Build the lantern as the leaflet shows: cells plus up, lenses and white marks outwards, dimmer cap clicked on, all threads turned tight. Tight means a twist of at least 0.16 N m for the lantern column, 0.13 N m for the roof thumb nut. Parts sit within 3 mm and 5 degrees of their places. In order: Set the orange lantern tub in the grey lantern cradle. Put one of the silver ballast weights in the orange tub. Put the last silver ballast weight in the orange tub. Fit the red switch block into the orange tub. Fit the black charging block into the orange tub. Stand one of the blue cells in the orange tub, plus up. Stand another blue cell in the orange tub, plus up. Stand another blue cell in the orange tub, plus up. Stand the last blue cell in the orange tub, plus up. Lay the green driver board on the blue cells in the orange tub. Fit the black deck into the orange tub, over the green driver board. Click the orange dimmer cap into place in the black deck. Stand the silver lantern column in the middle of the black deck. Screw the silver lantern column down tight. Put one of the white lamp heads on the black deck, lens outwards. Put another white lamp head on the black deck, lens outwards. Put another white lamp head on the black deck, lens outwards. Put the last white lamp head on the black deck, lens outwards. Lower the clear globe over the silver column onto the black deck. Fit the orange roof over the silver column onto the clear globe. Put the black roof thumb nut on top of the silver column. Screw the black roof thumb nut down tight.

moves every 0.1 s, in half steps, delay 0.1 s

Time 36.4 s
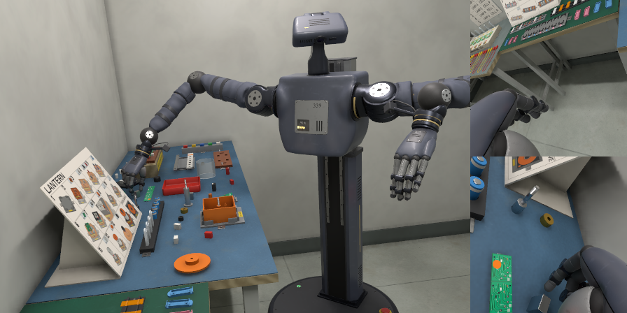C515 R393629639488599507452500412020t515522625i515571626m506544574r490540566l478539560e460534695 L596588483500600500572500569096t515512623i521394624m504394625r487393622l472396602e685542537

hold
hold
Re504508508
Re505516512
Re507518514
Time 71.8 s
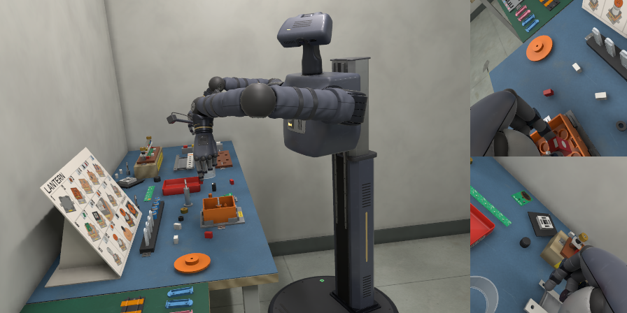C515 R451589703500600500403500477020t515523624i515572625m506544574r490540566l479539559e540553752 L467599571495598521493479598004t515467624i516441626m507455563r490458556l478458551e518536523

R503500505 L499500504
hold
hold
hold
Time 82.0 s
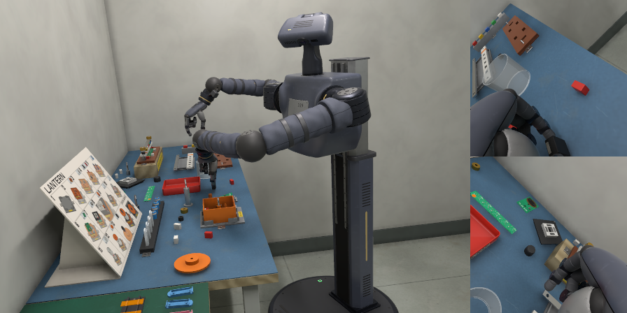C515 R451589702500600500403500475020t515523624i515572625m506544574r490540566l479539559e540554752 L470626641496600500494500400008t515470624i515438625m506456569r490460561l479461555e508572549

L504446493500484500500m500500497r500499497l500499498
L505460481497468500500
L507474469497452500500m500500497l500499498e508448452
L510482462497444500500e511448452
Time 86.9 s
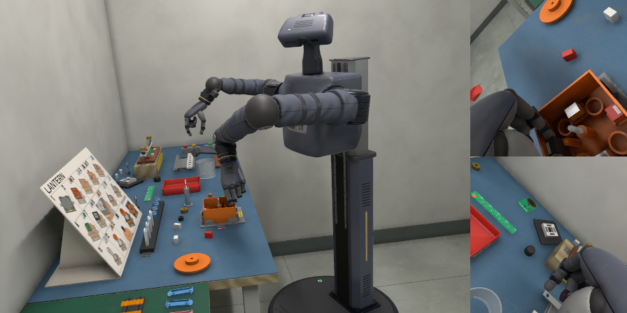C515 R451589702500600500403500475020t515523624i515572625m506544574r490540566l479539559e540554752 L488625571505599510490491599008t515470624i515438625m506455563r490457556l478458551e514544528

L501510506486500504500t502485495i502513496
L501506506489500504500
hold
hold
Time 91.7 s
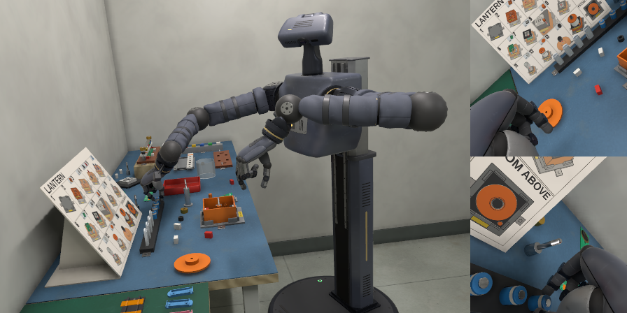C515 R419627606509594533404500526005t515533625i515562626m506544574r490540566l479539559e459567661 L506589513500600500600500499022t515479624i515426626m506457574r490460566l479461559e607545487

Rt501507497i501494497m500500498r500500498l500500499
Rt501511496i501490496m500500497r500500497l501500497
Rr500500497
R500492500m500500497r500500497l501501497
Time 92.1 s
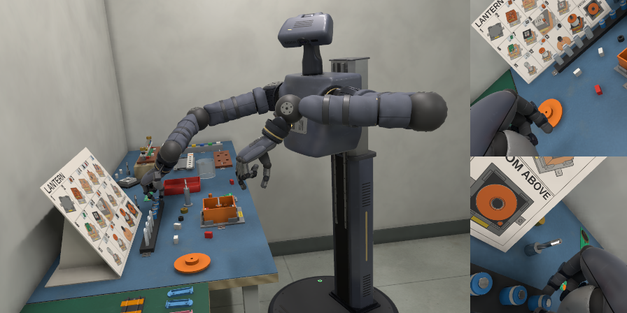C515 R419627606509594533404500527004t515534624i515562625m506544572r490540563l479539557e459567661 L506589513500600500600500499022t515479624i515426626m506457574r490460566l479461559e607545487

R500484500m500500497r500500497
R500474500m500500497r500500497l500500498
R503464500m500500497r500500497l500500498
R507448498500502500500
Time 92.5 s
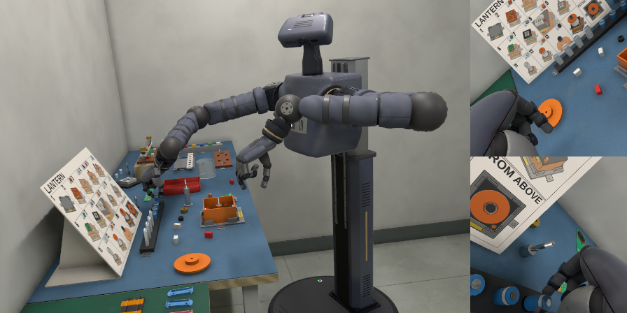C515 R419623606509594533404500526004t515534624i515562625m506544569r490540560l479540555e458566662 L506589513500600500600500499022t515479624i515426626m506457574r490460566l479461559e607545487

R518438494500504500500m500500497r500501497l500501498e495464493
R547446477500510500500e498454477
R579462464500516500500m500500497l500501498e503450456 Le499492502
R595474456501518498500i502490497m500500497r499501499e506450445
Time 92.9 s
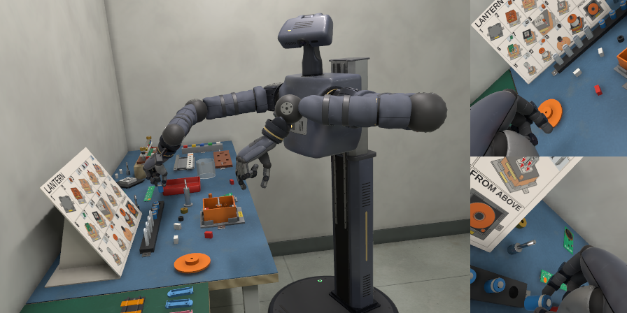C515 R429611602511594532406500533004t515534624i515562625m506544565r490541557l478541552e458556658 L506589513500600500600500499022t515479624i515426626m506457574r490460566l479461559e607545487

R598482456501520498500e512448438 Le500496500
R598488456501520498500e518450434
R599490454500520500500m500501499r500501499l500501499e524448429
R599494454500520500500e530452429
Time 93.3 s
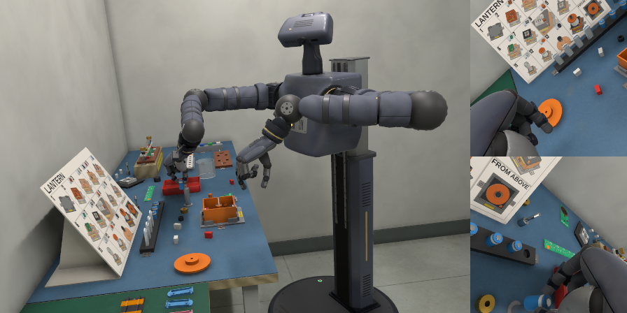C515 R450608592515594530411499546004t515534624i516562625m506545563r490542557l478541551e461545644 L506589513500600500600500499022t515479624i515426626m506457574r490460566l479461559e607545487

R599496454501520498500e538454422
R599500454501520498500e538472428
R598506456498520499500e532508436
R593520459498518499500e528530443
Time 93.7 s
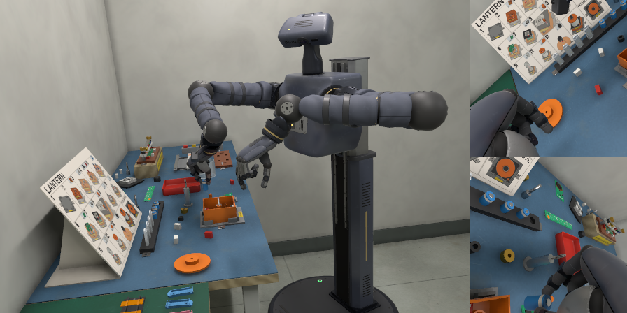C515 R472608582519594528419499559005t515534624i516562625m506545562r490542556l478542550e469540629 L506589513500600500600500499022t515479624i515426626m506457574r490460566l479461559e607545487

R578534465501516498500e529534449
R545546480501510498500e519542464
R515552494e503548490
R502544501e497542500
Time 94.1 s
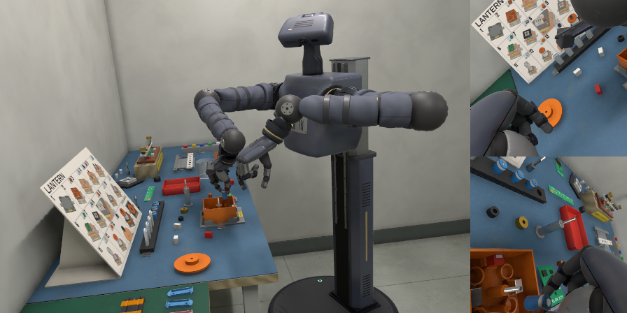C515 R483617577522594527424499565005t515534624i516562625m506545562r490542556l478542550e472549621 L506589513500600500600500499022t515479624i515426626m506457574r490460566l479461559e607545487

R499532502e497528500
R500516500e500518500
Re500506500
hold
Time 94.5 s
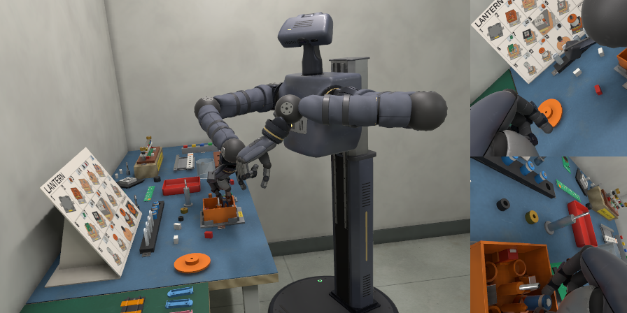C515 R483621577522594526424499565005t515534624i516562625m506545562r490542556l478542550e472553621 L506589513500600500600500499022t515479624i515426626m506457574r490460566l479461559e607545487

hold
hold
R500504500
R501508498
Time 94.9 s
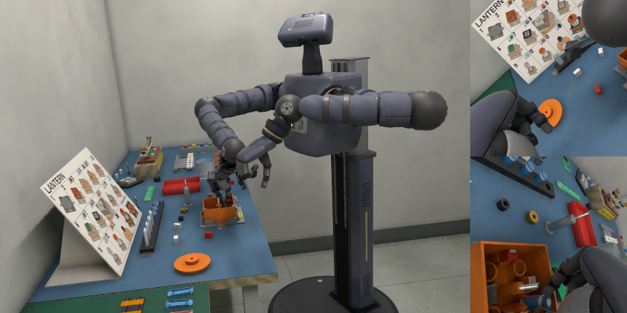C515 R483622577522594526424500565005t515534624i516562625m506545562r490542556l478542550e472553621 L506589513500600500600500499022t515479624i515426626m506457574r490460566l479461559e607544487

R503508500498498499500
R502506501
R502504504
R502504504
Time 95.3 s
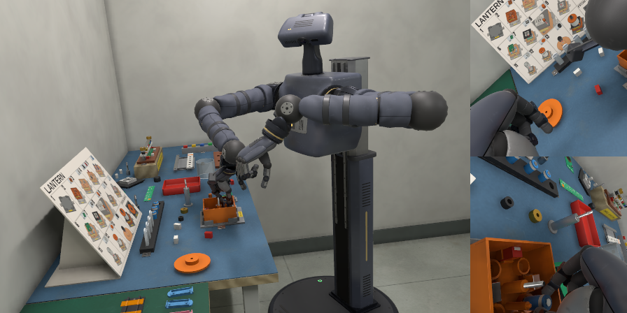C515 R483623577522594526423500564005t515534624i516562625m506545562r490542556l478542550e472554622 L506589513500600500600500499022t515479624i515426626m506457574r490460566l479461559e607545487

R499504502
R498504499
R500506497e501514498
R501506498e501514498
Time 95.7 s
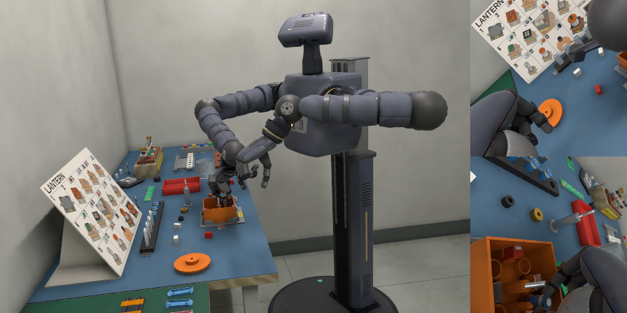C515 R483624577522594526423500564004t514534624i516562625m506545562r490542556l478542550e472555622 L506589513500600500600500499022t515479624i515426626m506457574r490460566l479461559e607545487

R500506500e500506500
Re500506500
Rt504509497i501490497r500501500
hold
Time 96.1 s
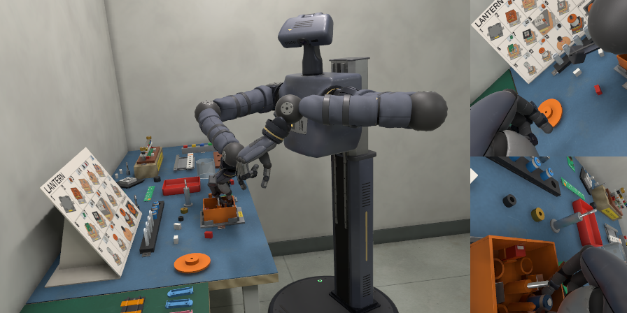C515 R483625577522594526423500564004t513535624i516562625m506545562r490543556l478542550e472557622 L506589513500600500600500499022t515479624i515426626m506457574r490460566l479461559e607545487

Rt504507498i501492498
Rt501502500i500497500r500499500
R500502500t499499500i500501500
Rt500497500i501501499 L500500500
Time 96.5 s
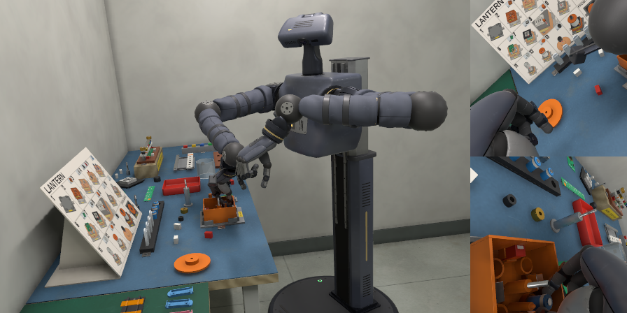C515 R483625577522594526423500564005t513534624i515563626m506545562r490542556l478542550e472557622 L506589513500600500600500499022t515479624i515426626m506457574r490460566l479461559e607545487

R500500500t500496500i500503499
R500486500t501496500i500503500e500482500
R498466499e500468497
R490450502500494500500t501496500m500499503r500499502l500499501e496454505
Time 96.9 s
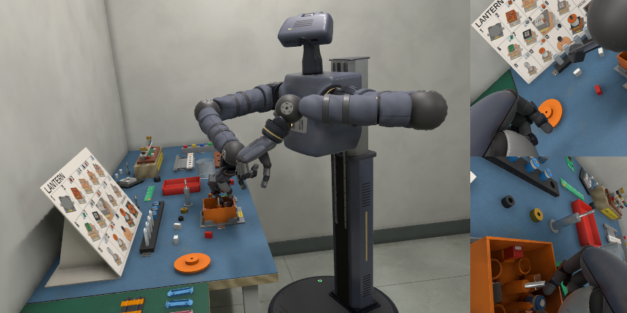C515 R483623577522594526423501564010t513531624i516566625m506545562r490542556l478542550e472555622 L506589513500600500600500499022t515479624i515426626m506457574r490460566l479461559e607544487

R477444507500482500500t501497501m500498507r500497503l500499503
R443454516500466500500t501497501m500498507r500499506l501498506e478464536
R413472524502452501500i499501500m500499506l500499504
R392484531500442500500t501499500m500500505r500500503
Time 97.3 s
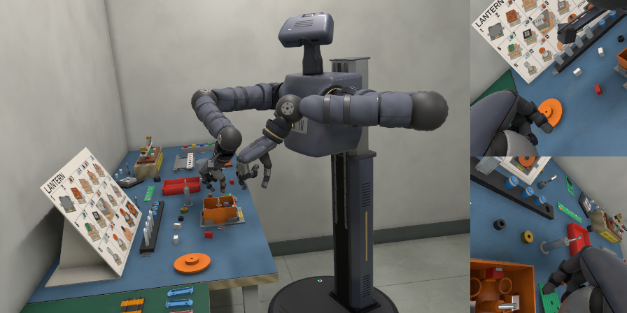C515 R471612580515594530410500544013t514527624i516567625m506543570r490540562l478540555e468545629 L506589513500600500600500499022t515479624i515426626m506457574r490460566l479461559e607545487

R385490533500438500500m500501503r500500502l500500502
R383496533500438500500m500500502r500500502
R383500533499438502500m500500502r500500502e472476591
R384504534499436502500r500500502l501500502e477480595
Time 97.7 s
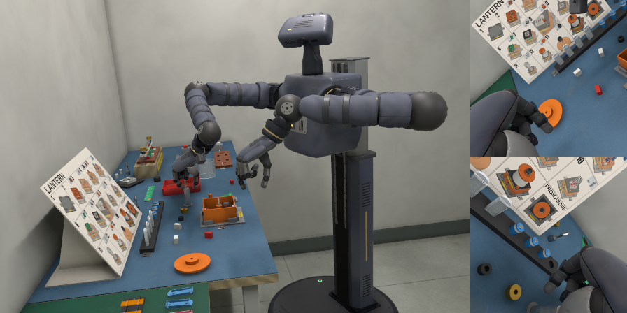C515 R446611588500594534400501500014t515526624i515568625m506543573r490540564l478540557e461539647 L506589513500600500600500499022t515479624i515426626m506457574r490460566l479461559e607545487

R388506533499438502500r500500502e482490591
R405510528499448502500
R427512523499460502500l500499501
R459510513500478500500
